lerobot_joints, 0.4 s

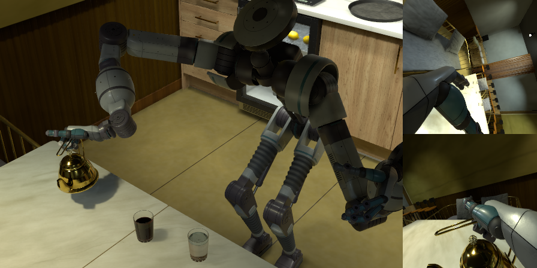R joints 146 54 -124 114 -155 90 -13, 856 -376 934, 80 -5 -60, 11 -97 23, 0, tips 84 118 99, 32 58 73, 7 55 67. L joints 52 37 50 117 70 -81 93, 624 599 1135, 72 -69 11, -67 -64 38, 119, tips 21 13 152, 30 -130 154, 6 -130 154. Torso joints 288. Camera 1730 1066 2050, -63 -56 -54, -65 76 -2
{"right_j1.pos": 145.6, "right_j2.pos": 54.1, "right_j3.pos": -124.0, "right_j4.pos": 114.2, "right_j5.pos": -155.3, "right_j6.pos": 89.8, "right_j7.pos": -13.5, "right_grip.pos": 0, "right_thumb_x.pos": 84.3, "right_thumb_y.pos": 117.5, "right_thumb_z.pos": 98.6, "right_index_x.pos": 32.3, "right_index_y.pos": 57.6, "right_index_z.pos": 72.9, "right_middle_x.pos": 6.9, "right_middle_y.pos": 55.1, "right_middle_z.pos": 67.0, "left_j1.pos": 52.2, "left_j2.pos": 36.9, "left_j3.pos": 50.2, "left_j4.pos": 117.5, "left_j5.pos": 70.1, "left_j6.pos": -81.4, "left_j7.pos": 93.1, "left_grip.pos": 100, "left_thumb_x.pos": 21.4, "left_thumb_y.pos": 13.5, "left_thumb_z.pos": 151.9, "left_index_x.pos": 29.9, "left_index_y.pos": -129.6, "left_index_z.pos": 153.6, "left_middle_x.pos": 5.8, "left_middle_y.pos": -130.1, "left_middle_z.pos": 154.5, "t1.pos": 287.7}

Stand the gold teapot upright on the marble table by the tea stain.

{"right_j1.pos": 144.6, "right_j2.pos": 53.2, "right_j3.pos": -126.0, "right_j4.pos": 113.8, "right_j5.pos": -156.6, "right_j6.pos": 89.3, "right_j7.pos": -10.1, "right_grip.pos": 0, "right_thumb_x.pos": 83.6, "right_thumb_y.pos": 117.8, "right_thumb_z.pos": 98.8, "right_index_x.pos": 32.9, "right_index_y.pos": 59.4, "right_index_z.pos": 70.5, "right_middle_x.pos": 6.9, "right_middle_y.pos": 57.5, "right_middle_z.pos": 66.6, "left_j1.pos": 52.7, "left_j2.pos": 37.4, "left_j3.pos": 50.2, "left_j4.pos": 117.5, "left_j5.pos": 70.3, "left_j6.pos": -81.6, "left_j7.pos": 93.5, "left_grip.pos": 100, "left_thumb_x.pos": 21.3, "left_thumb_y.pos": 13.5, "left_thumb_z.pos": 151.9, "left_index_x.pos": 29.9, "left_index_y.pos": -129.5, "left_index_z.pos": 153.6, "left_middle_x.pos": 5.8, "left_middle_y.pos": -130.1, "left_middle_z.pos": 154.5, "t1.pos": 281.8}
